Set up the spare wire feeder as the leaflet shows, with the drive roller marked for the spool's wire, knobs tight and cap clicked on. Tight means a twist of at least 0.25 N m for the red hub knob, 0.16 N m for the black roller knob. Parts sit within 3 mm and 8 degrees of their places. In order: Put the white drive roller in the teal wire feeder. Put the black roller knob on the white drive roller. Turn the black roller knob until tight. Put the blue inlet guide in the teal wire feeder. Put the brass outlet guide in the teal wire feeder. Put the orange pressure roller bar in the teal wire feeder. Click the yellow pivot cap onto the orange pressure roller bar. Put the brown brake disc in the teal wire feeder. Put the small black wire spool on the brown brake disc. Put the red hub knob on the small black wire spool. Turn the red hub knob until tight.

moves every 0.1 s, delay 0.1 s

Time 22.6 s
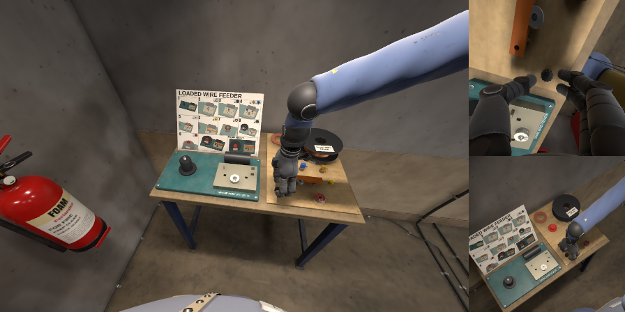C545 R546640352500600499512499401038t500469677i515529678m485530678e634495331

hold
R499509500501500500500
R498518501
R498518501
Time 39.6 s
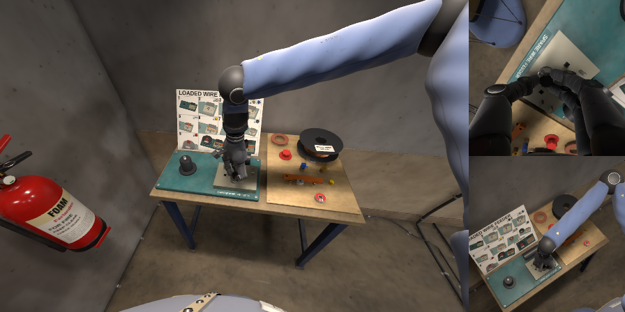C545 R502633361500600500455500590018t500475677i515516678m485515678e603510354

R500499499500500500500t500497500i500504500m500504500
Rt500493500i500511500m500512500
Rt500494500i500509500
R499499499500499500500t500499500
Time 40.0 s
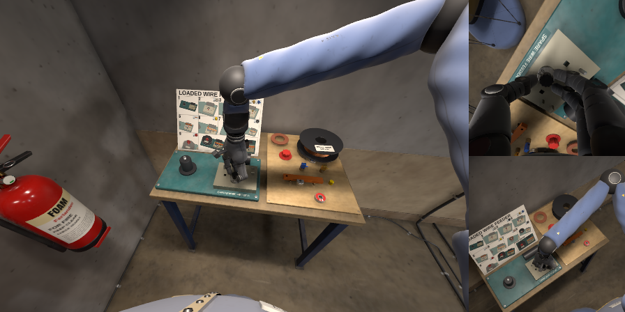C545 R503633361500600500456500590027t500471677i515521678m485520678e603509353

R499499499500485500500t500502500
R499499499500466500500t500503500
R498499499500455500500e497491498
R498499499500452500500
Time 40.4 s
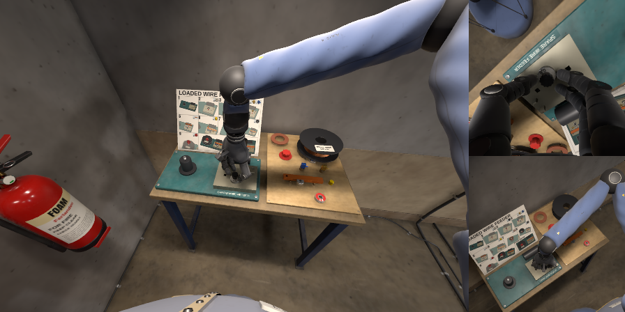C545 R502633361499600500430500571035t500471677i515527678m485527678e603508353

R499499499500451500500
R500499500500451500500e497490497
R499498500500451500500
R499498499500451500500
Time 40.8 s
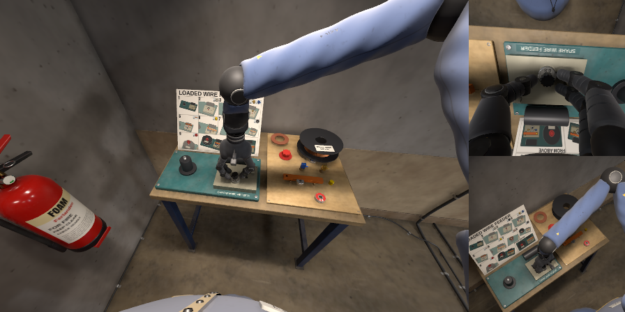C545 R502633361500600499400500506034t500471677i515527678m485528678e601503352

R499499499501451500500e496490497
R499499499501451500500
R499499499500452500500e495489497
R499499499500452500500
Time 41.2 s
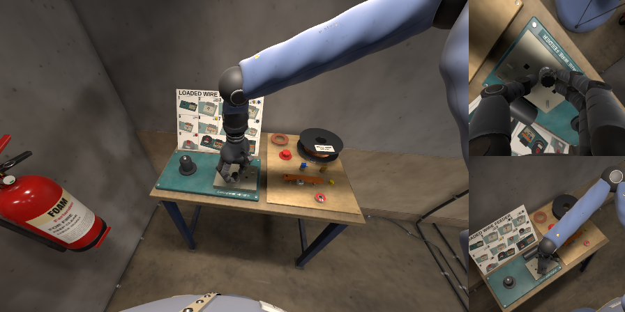C545 R503633361500600500421500438034t500471677i515527678m485528678e598498350

R499499499500451500500e495489497
R499499499500451500500
R498498499500451500500e495489496
R499499499500452500500
